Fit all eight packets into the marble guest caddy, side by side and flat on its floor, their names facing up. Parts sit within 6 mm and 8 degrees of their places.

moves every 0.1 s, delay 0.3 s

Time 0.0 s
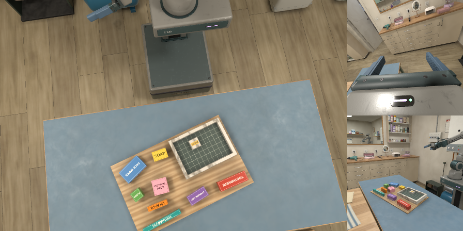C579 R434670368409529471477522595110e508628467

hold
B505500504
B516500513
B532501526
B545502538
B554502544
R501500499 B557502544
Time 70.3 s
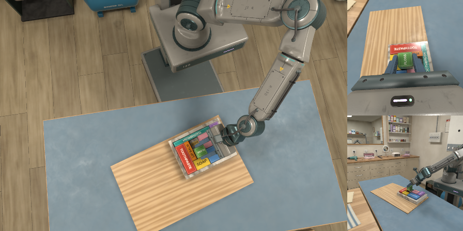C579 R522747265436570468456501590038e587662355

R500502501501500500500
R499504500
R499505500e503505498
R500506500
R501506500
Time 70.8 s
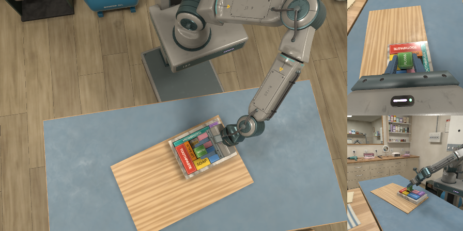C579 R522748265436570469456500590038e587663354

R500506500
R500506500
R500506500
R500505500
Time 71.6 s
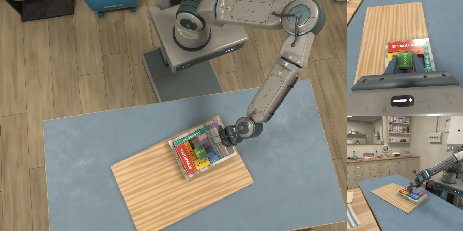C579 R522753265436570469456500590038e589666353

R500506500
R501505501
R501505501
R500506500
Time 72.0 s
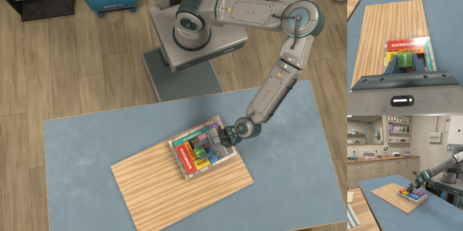C579 R522755265436570469456500590038e589667352

R500505500
R500504500
R500503500
R500502500
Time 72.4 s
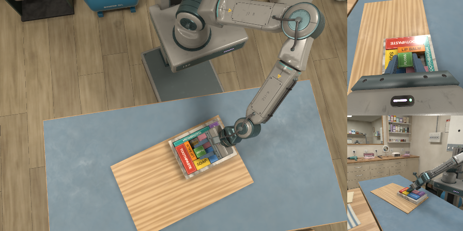C579 R522758265436570469456500590038e590669351

hold
hold
R500500500500500500521
hold
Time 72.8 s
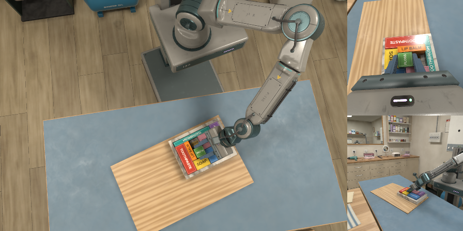C579 R522759265436570469456500590038e590669351

hold
hold
R500498500
R500491500
R501482501
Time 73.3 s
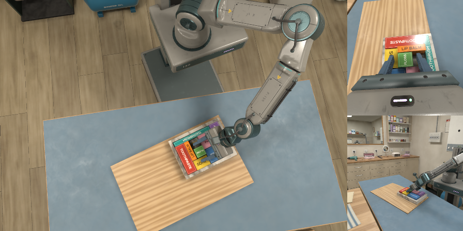C579 R522759265436570469456500590059e590669351

R507470504e497483517
R515460507e498479526
R525457512e500479534
R531460515e501482536
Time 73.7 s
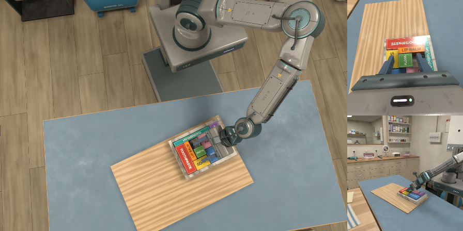C579 R523753265436570469456500590059e589665354

R533468516e502488533
R529476514e503493527
R521485510
R514492506
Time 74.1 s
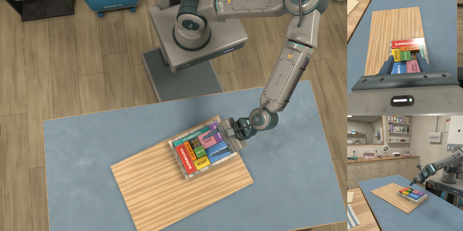C579 R534736271436570468456500590059e589657369

R506497502
hold
R500500500
hold
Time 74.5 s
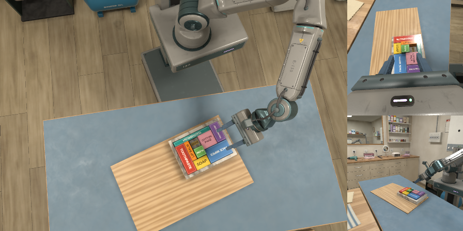C579 R543730275436570469456500590059e589656375

hold
hold
hold
hold
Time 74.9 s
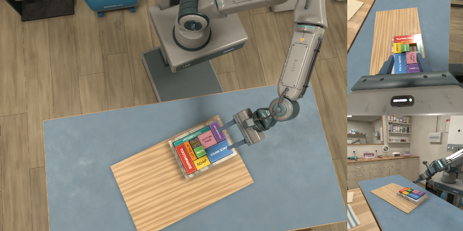C579 R543730275436570469456500590059e589656375

hold
hold
hold
hold
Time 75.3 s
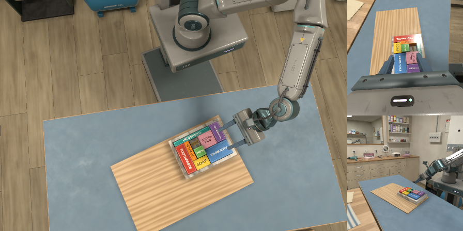C579 R543730275436570469456500590059e589656375

done
